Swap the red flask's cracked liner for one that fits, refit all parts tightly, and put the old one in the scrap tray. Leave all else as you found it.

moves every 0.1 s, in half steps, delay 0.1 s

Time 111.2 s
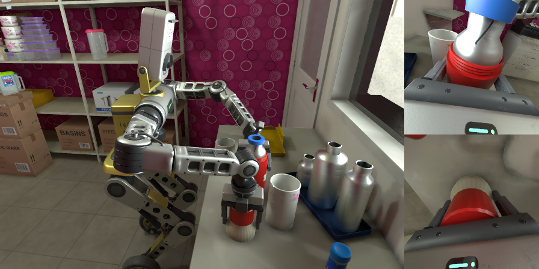C526 R526643387500600500598500478088e456573378 L541615421486515402401500514088e518582536

hold
R500502500500500500522
hold
hold
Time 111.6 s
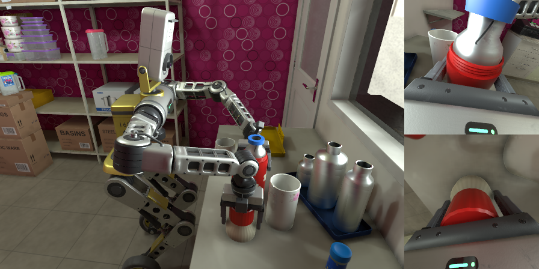C526 R526643387500600500598500478110e456573378 L541615421486516402401500514088e518581536

hold
R498490501
R498474501
R500450500
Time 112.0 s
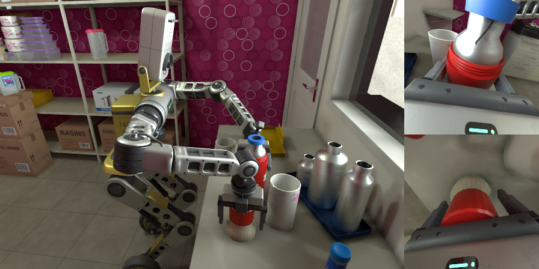C526 R526641387500600500598500478110e455573378 L541615421486516402401500514088e518582536

R500424500
R501406502500502500500
R502398506
R507398517506506493500
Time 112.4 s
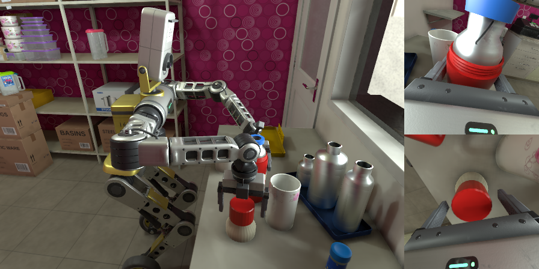C526 R526625387501600500597499477110e454568379 L541615421486515402401500514088e518582536

R515402535515516485500
R521410554525524476500e487498499
R527416569531530471500e485510495
R529426574537532469500
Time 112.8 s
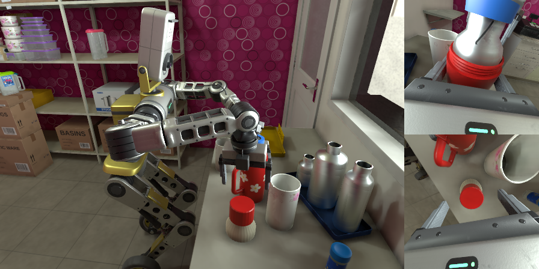C526 R530605396514598512593491464110e451567379 L541615421486515402401500514088e518582536

R533432577541532469500
R533438577544532470500
R531440578545530472500
R530444576546528476500
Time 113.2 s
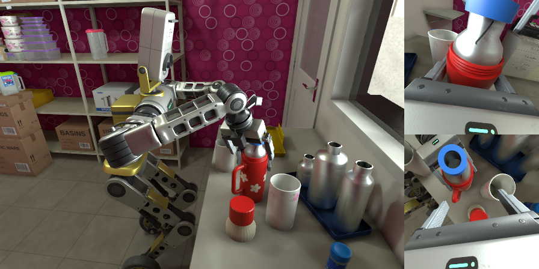C526 R537590412541585533578486440110e449570378 L541615421486515402401500514088e518582536

R529448574549526477500
R525460563544522481500
R516480548533514486500
R510494528520508491500
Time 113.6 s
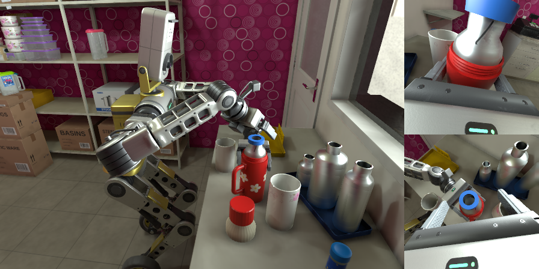C526 R542581427559564548565497424110e448575377 L541615421486515402401500514088e518582536

hold
R501500502
hold
hold
R500514500500500500464
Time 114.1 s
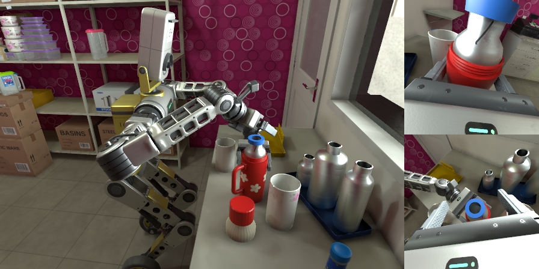C526 R543581429562560551563500422110e447576377 L541615421486515402401500514088e518582536

R500528500
R500544500
R500552500499500498500
R500546500
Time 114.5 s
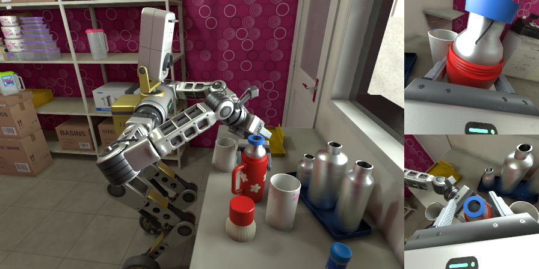C526 R543589429562559551563500422074e447583376 L541615421486516402401500514088e518582536

R500532500
R500516500
hold
hold
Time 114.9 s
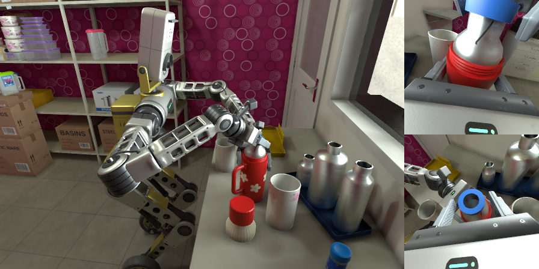C526 R543593429563559551563500422074e447587376 L541615421486515402401500514088e518582536

R498498501498500501460
R498500501500500500460
R500500500500500500460
R500500500500500500490
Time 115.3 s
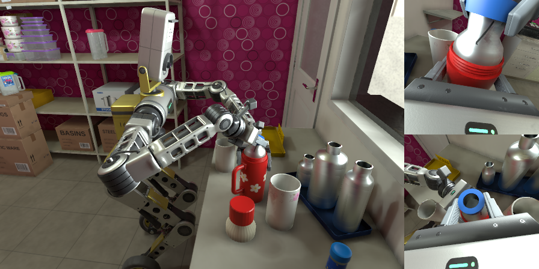C526 R543593429563559550563499422051e447587376 L541615421486516402401500514088e518582536

R500500500500500500490
R500500500500500500490
hold
hold
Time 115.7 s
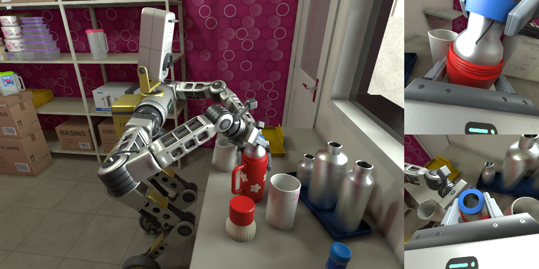C526 R543593429563560550563500422051e447587376 L541615421486516402401500514088e518582536

R500498500
R500484500
R500466500
R500442500
R498426501
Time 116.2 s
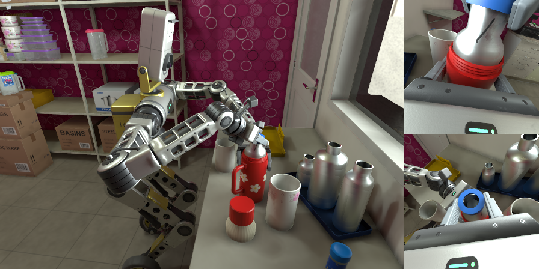C526 R543589429562560550563500422051e447581376 L541615421486515402401500514088e518581536

R498424501
R498432501
R500448500
R500464500e507478506
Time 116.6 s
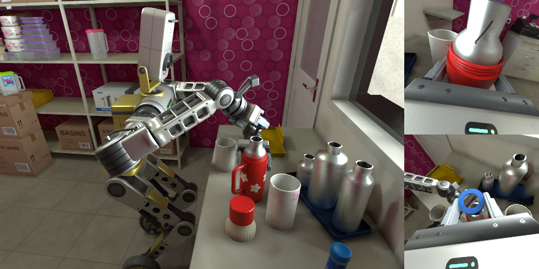C526 R543573429563560550563499422051e447570378 L540615421486515402401500514088e518582536

R501482502
R500494500
hold
hold
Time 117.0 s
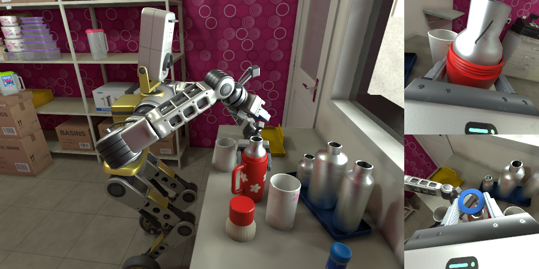C526 R543570429563560550563500422051e448569378 L540615421486516402401500514088e518582536

R514502492500504500500 L500500500500500500522
R529506481500508500500
R549514468500514500500
R565516457500518500500
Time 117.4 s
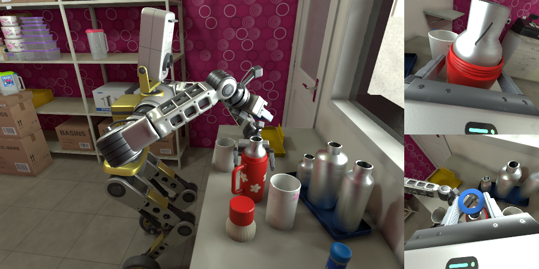C526 R547571426564560548560500420051e450566379 L541615421486515402401500514110e518582536

R569516453500520500500 L501488502496500502500
R566514455500520500500 L500472504494500502500
R551510466499516498500 L501452506490500502500
R534506477499510498500 L501440508487500501500
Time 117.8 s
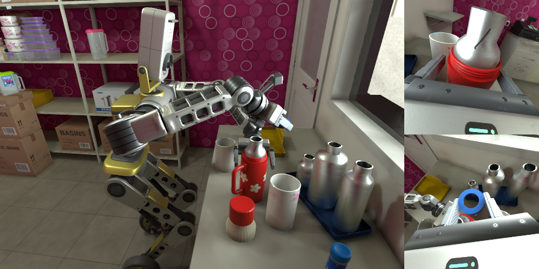C526 R562575416571560538548500412051e455560382 L541610422486511402401499514110e518580538

R517504489500506500500 L503436507486500502500
L503438507486500502500
L501450506489500500500
L501466506494500501500
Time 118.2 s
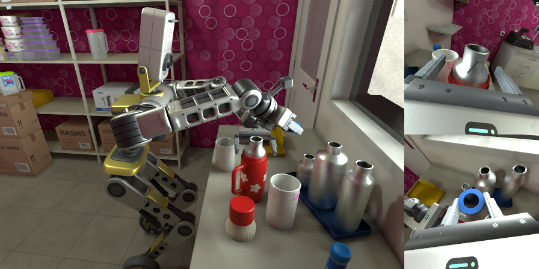C526 R565575414572560536545500411051e456559382 L541598424486502401401500514110e519577541

L501484502496500502500
L500494500
hold
L500500500
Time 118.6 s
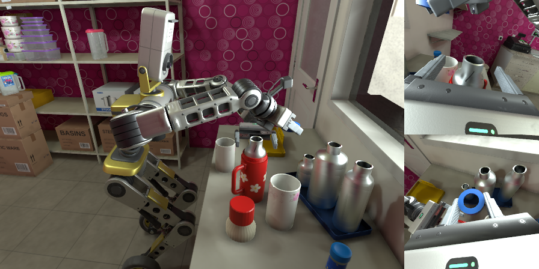C526 R565575415572560536545500411051e456559382 L541595424486500401401499514110e519577542

L501500502500500500460
L500500500500500500460
L500500500500500500460
L500500500500500500460
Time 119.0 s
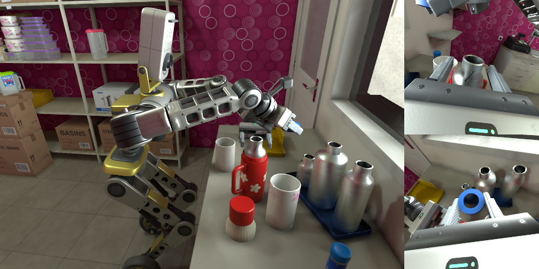C526 R564575415572560536545500411051e456559382 L541595424486500401401499514070e519577542

L500500500500500500460
L500500500500500500460
hold
hold
R507494482500506500500 L500480500
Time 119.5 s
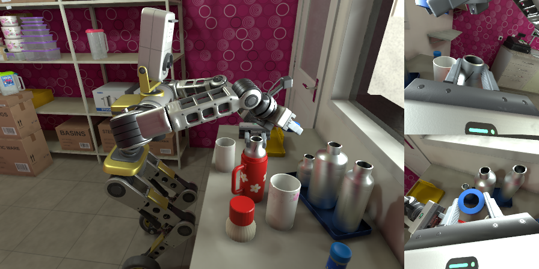C526 R564575415572560536545500411051e456559382 L541595424486500401401500514041e519577542

R519490462500514500500 L500458500
R535492439500522500500 L500428500
R555496425500530500500 L500414500e490454502
R574508423500534500500 L502406499
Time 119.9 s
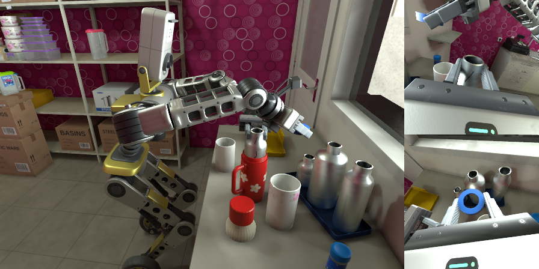C526 R572574403576560525531500405051e459556384 L541582424486501401401499514041e517568542

R584520432499534498500 L503406501497500499500
R586530446499532498500 L500406500
R581534461499528498500 L500406500
R564528477499520498500 L500406500
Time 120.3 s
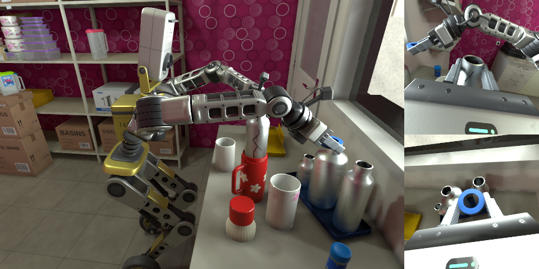C526 R589579391580560508509500400051e473552392 L541563424486500401401500514041e513557541

R544520486500514500500 L500410500
R521510493 L501422508
L508440518500496500500
L520466546498494501500
